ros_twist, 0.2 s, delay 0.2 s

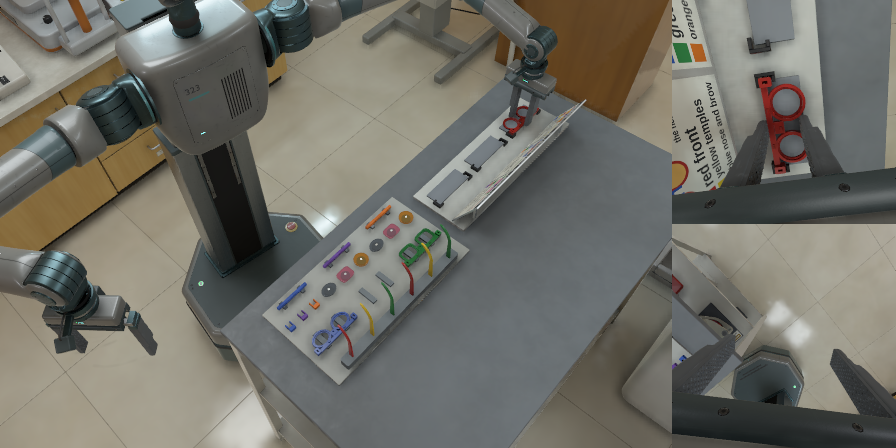R 503 -467 267, 0 0 -100, -64 -77 0, 128. L 424 758 30, -1 0 -100, -99 -17 1, 41. Base. Camera 1179 -359 1316, -50 30 -81, 59 80 -7

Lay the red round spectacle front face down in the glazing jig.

right_twist: {linear: {x: 0.000, y: 0.000, z: 0.000}, angular: {x: 0.00, y: 0.00, z: 0.00}}
right_gripper: {position: 0.128}
left_twist: {linear: {x: 0.000, y: 0.000, z: 0.000}, angular: {x: -0.01, y: -0.01, z: 0.00}}
left_gripper: {position: 0.051}
cmd_vel: {linear: {x: 0.000, y: 0.000}, angular: {z: 0.00}}
